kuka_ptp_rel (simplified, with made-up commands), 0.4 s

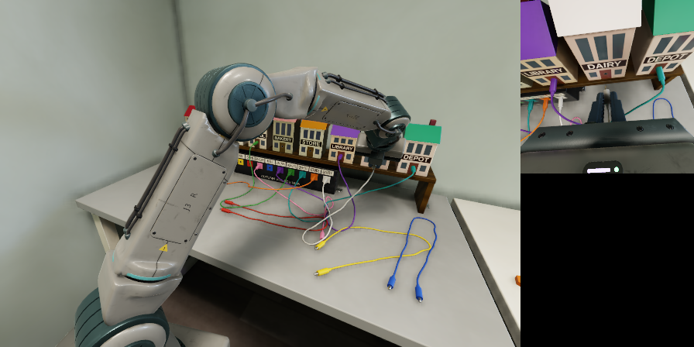R joints 41 28 -10 77 40 44 -55, 585 -452 164, 66 -18 -73, -26 -96 0, 10. Torso joints 310. Base. Camera -112 -253 430, 88 19 -43, 21 -98 1

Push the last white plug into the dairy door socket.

PTP_REL {A1 0.83, A2 0.99, A3 0.62, A4 -1.29, A5 0.48, A6 1.08, A7 -1.37}
GRIP(0.2)
